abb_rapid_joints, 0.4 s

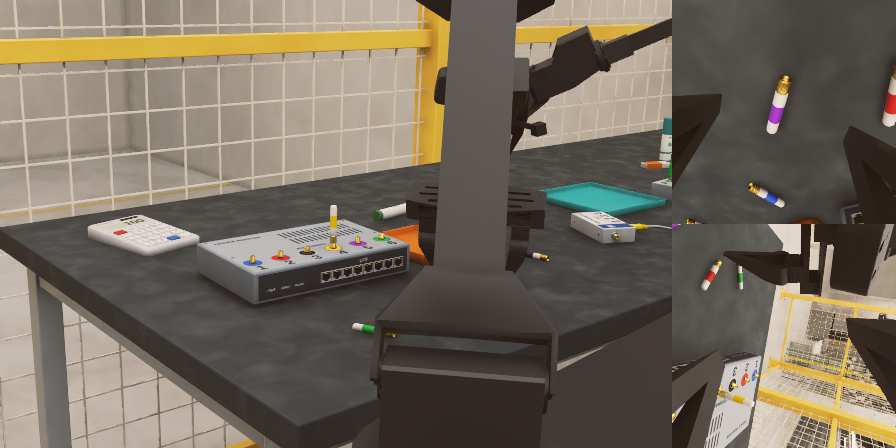R joints 27 35 81 77 69 -40, 457 -64 170, -20 92 -34, -39 25 89, 66. L joints 54 30 87 2 47 -7, 365 46 55, 13 -23 -96, 86 51 0, 66. Camera -217 846 376, 69 -68 -26, -70 -71 2
T_ROB_R: MoveAbsJ [26.6,34.7,81.4,77.1,68.9,-40.2], vmax, fine, tool0;
T_ROB_R: g_MoveTo 66.0;
T_ROB_L: MoveAbsJ [53.7,30.2,87.2,2.1,47.5,-6.7], vmax, fine, tool0;
T_ROB_L: g_MoveTo 66.0;

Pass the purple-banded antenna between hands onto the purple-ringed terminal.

T_ROB_R: MoveAbsJ [25.9,34.7,82.0,81.3,70.4,-42.2], vmax, fine, tool0;
T_ROB_L: MoveAbsJ [53.7,30.3,87.2,2.1,47.4,-6.6], vmax, fine, tool0;
